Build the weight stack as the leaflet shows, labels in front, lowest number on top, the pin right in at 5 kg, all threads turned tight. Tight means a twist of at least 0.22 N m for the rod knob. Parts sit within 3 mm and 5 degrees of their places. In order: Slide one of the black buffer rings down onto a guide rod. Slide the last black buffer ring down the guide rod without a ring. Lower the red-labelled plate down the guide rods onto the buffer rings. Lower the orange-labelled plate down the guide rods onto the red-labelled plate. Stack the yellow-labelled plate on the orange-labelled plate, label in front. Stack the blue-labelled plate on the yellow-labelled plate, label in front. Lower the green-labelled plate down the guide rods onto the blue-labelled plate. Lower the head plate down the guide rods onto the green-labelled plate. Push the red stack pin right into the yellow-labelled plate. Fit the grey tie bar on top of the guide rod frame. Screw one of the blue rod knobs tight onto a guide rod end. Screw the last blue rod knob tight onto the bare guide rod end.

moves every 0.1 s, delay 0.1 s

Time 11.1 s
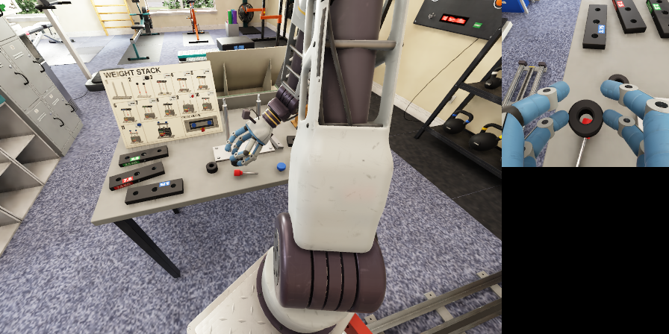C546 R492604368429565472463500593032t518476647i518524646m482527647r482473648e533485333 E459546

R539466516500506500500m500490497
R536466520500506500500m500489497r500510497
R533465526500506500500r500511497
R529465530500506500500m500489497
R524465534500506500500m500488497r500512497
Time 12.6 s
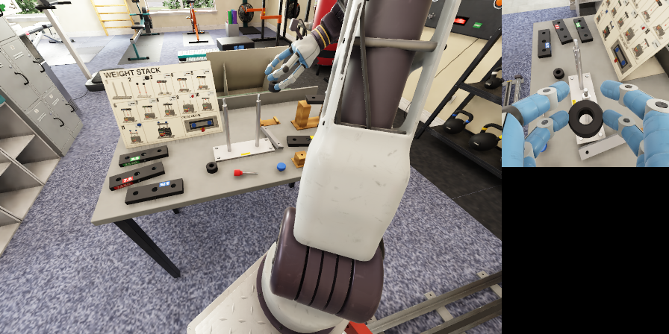C546 R521560409424564492490500599032t518476647i518524646m482526647r482474647e544484329 E459546

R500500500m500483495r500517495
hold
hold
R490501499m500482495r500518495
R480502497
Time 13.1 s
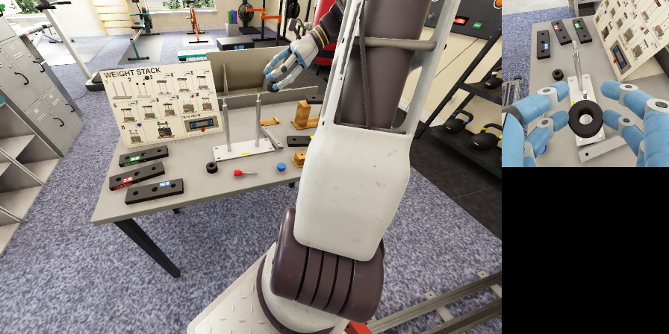C546 R520560409424564493491500600032t518476647i518524646m482526647r482474647e544484329 E459546

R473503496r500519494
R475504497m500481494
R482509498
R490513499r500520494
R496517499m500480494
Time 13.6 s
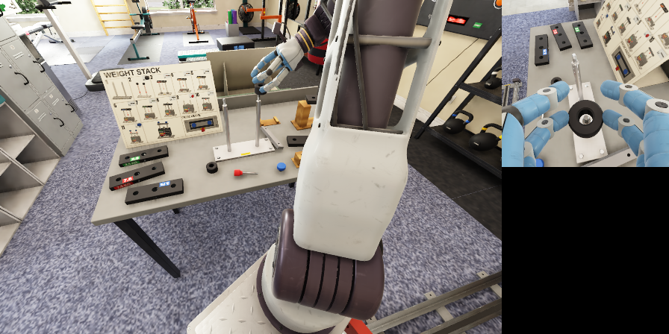C546 R509562407424564493491500600032t518476647i518524646m482526647r482474647e540482328 E459546

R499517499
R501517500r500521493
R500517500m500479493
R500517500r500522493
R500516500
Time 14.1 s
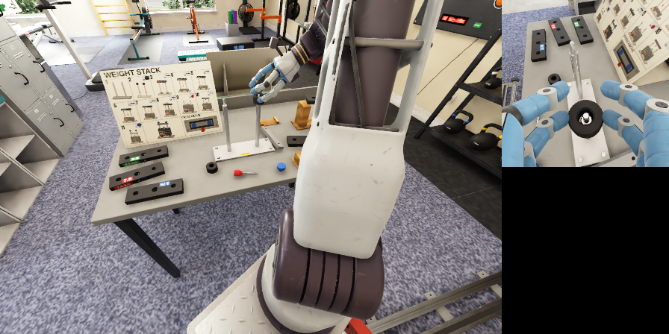C546 R508571407424564493491500600032t518476647i518524646m482526647r482474647e540484331 E459546

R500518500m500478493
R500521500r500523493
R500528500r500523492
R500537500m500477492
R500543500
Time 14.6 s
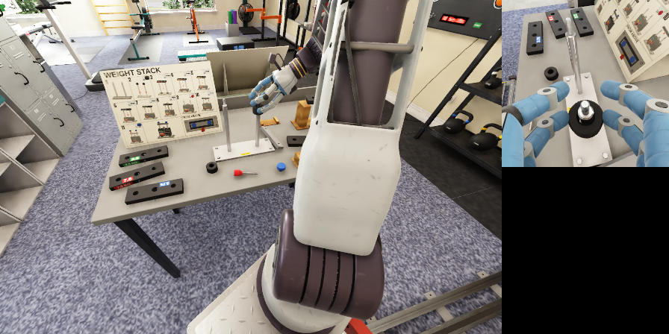C546 R508582407424564493491500600032t518476647i518524646m482526647r482474647e541488336 E459546

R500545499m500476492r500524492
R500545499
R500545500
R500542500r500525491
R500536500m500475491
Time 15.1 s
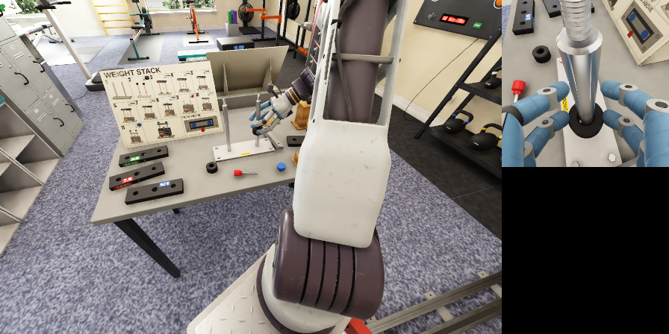C546 R508605407424564492490500600032t518476647i518524646m482526647r482474647e543497347 E459546

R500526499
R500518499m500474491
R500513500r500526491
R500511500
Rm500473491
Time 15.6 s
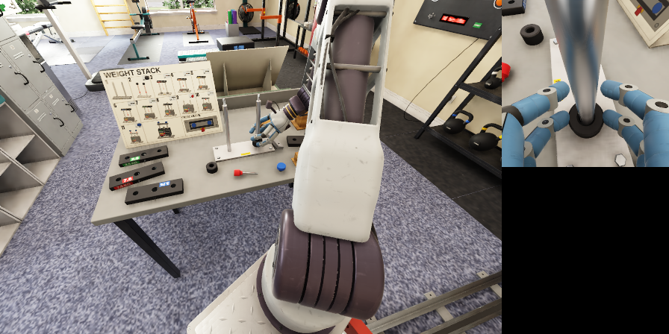C546 R508619407424564493491500600032t518476647i518524646m482526647r482474647e544505354 E459546

R500502500m500473490
Rr500526490
Rm500472490r500527490
hold
Rt500498500i500502500m500473490r500525491
Rt500494500i500506500m500477491r500521492
Rt500491500i500509500m500481492r500517493
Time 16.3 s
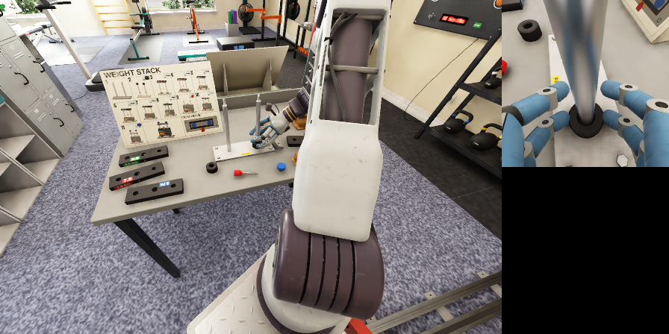C546 R508620407424564493491500600032t518476647i518524646m482526647r482474647e545506355 E459546

Rt500491500i500510500m500485493r500513494
Rt500494500m500487494r500512494
Rm500489495r500510495
Rm500490497r500508497
Rm500491497r500506498
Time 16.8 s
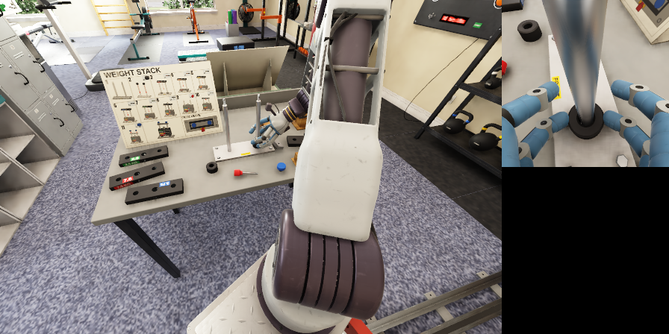C546 R508620407424564493491500600054t518465647i518535646m482527645r482474645e544506355 E459546

Rm500493498r500505499
Rm500495499r500503499
Rm500496499r500502500
Rm500497500r500500501
Rm500499500r500499501
Rm500500501r500498501
Rm500502501r500497501
Rm500503501r500494501
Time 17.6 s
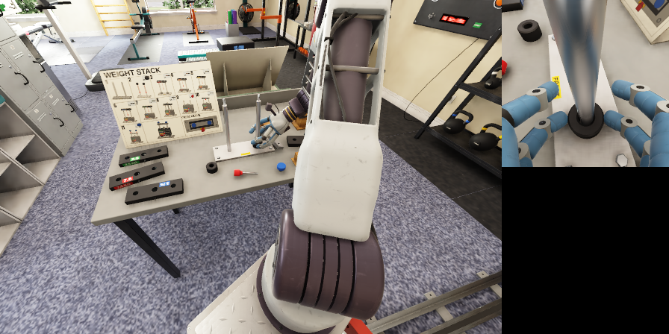C546 R508620407424564493491500600055t518465647i518536646m482528645r482472646e545506354 E459546

Rm500505501r500494501
R502499500m500506501
R513495501
R526491502
R538487504
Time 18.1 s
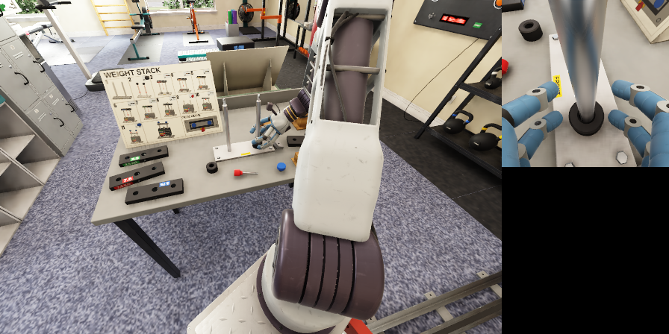C546 R510619407424564493491500600055t518465647i518536646m482534647r482465647e546505354 E459546

R542485503501499500500t500499500i500501500m500502500r500498500
R534486494506494496500t500497500i500502500m500503500r500497500
R519489482512489492500
R502492469518481487500i500502500
R491495459522474483500
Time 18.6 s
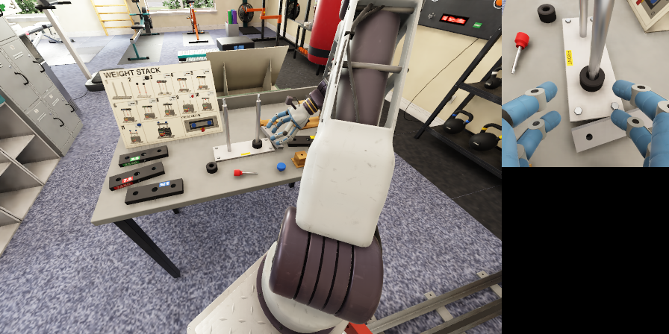C546 R527613405428569493483492598058t518463647i518537646m482537647r482463647e552501348 E459546

R485495453522468481500
R484495451521466480500
R483495453518464480500
R482495454516462480500
R479496459512461480500
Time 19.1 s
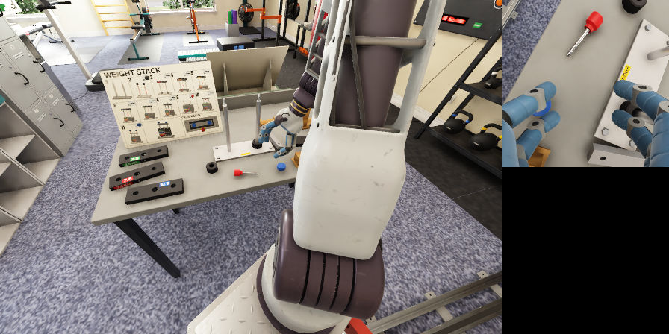C546 R522611382459591492429474566060t518462647i518538646m482538647r482462647e537482327 E459546

R476496463509460479500
R472497470505460479500
R469496475502459480500
R465497481498459480500
R462497485495459480500
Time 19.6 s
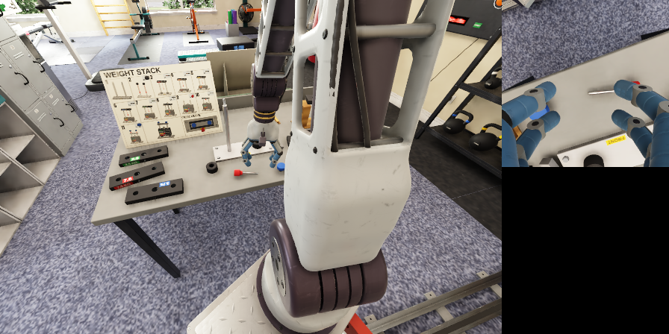C546 R509609364501600492400501498060t518462647i518538646m482538647r482462647e521474310 E459546

R458497491492461480500
R455497496489462481500
R451498501485462481500
R449498504482463480500
R448499506480465480500
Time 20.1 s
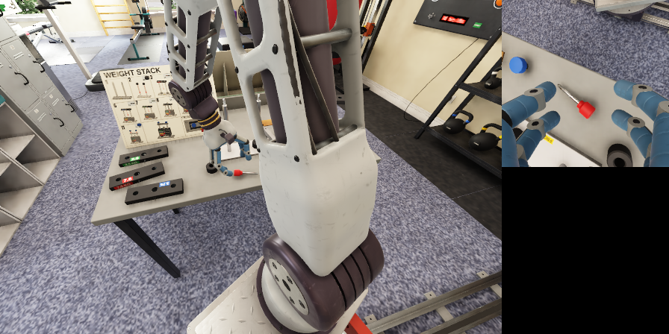C546 R488607359542591493432526431060t518462647i518538646m482538647r482462647e499480314 E459546

R449500506477468480500
R453504505477473482500
R460510504479478485500
R475516503486486490500
R488520501492493495500
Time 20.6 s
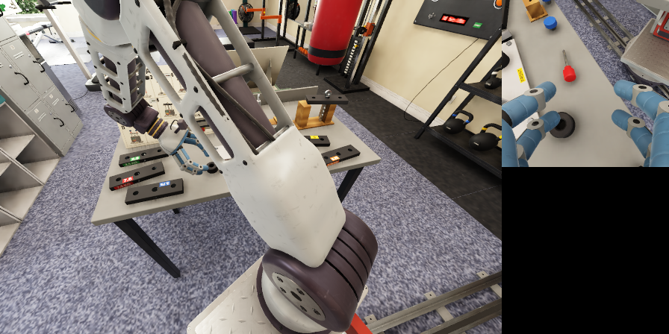C546 R463608361573568494486506401060t518462647i518538646m482538647r482462647e470499322 E459546

R497513500497498498500
R499506500
hold
hold
R504499507
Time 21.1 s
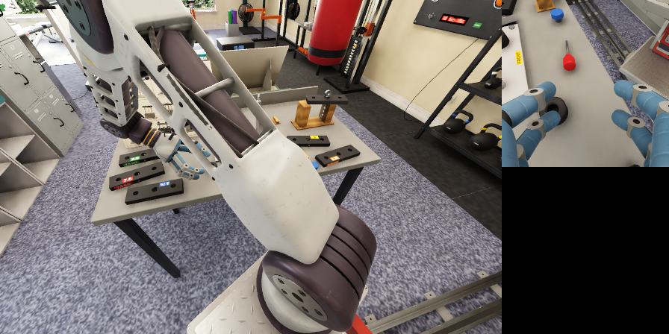C546 R460613362577564494492500400060t518462647i518538646m482538647r482462647e464505325 E459546

R508498515
R512499522
R513501524
R512502522
R509503516
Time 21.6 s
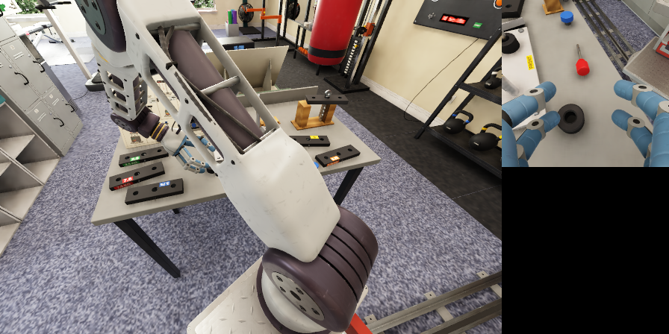C546 R465613370576564494492500400060t518462647i518538646m482538647r482462647e467506329 E459546

R504502508500499501500
R501501503
hold
hold
R500500499500494500500
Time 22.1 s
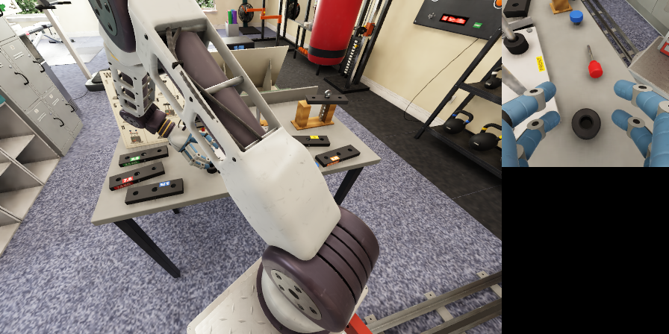C546 R467614374576565494492500400060t518462647i518538646m482538647r482462647e468507331 E459546

R501499500500487501500
R501500500500482501500
R501502500500480500500
R500504499500483499500
R501503500501487499500
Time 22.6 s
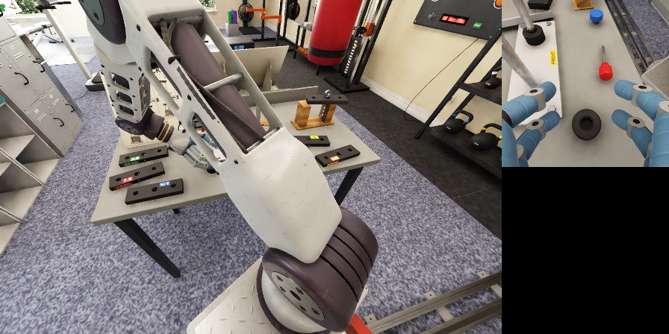C546 R467614375575565511515500401060t518462647i518538646m482538647r482462647e468503326 E459546

R500503500
hold
R500500500500500500500
hold
hold
hold
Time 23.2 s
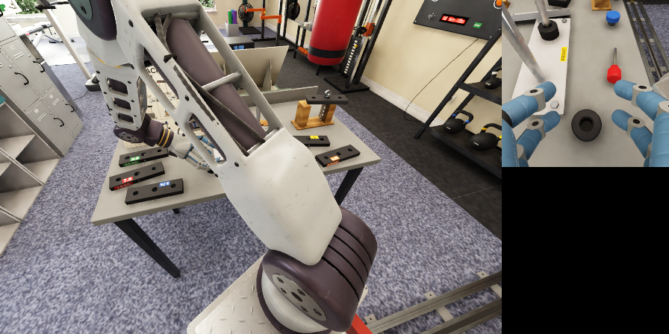C546 R467615375574564521527500404060t518462647i518538646m482538647r482462647e468502324 E459546

R500508500t500502500i500497500m500497500r500503500
R500515500t500506499i500491499m500491498r500509498
R500518500t500502500i500497500m500497500r500503500
R500516500t500499500i500501500m500502500r500498500
R500515500
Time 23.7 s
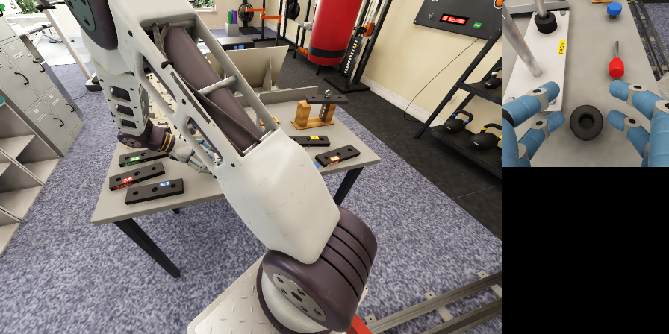C546 R467621375574564520526500404051t518465646i518533646m482533646r482467646e466505326 E459546

R500513500
R500508500
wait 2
Rt500502500i500499500m500498500r500502500
Rt500505500i500495500m500495500r500505500
Rt500508500i500492500m500491500r500509500
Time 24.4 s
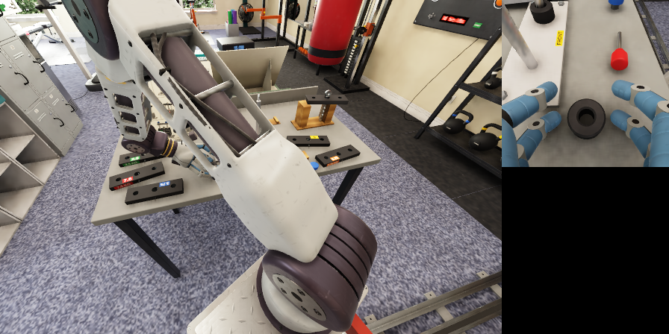C546 R467625375574564520526500404056t518464646i518536646m482536647r482464647e464508327 E459546

Rt500510500i500489500m500489500r500511500
Rt500504499i500494499m500494499r500506499
Rt500514496i500480494m500480494r500520494
Rt500523491i500468486m500466485r500534485
Rt500528488i500463481m500458478r500542478
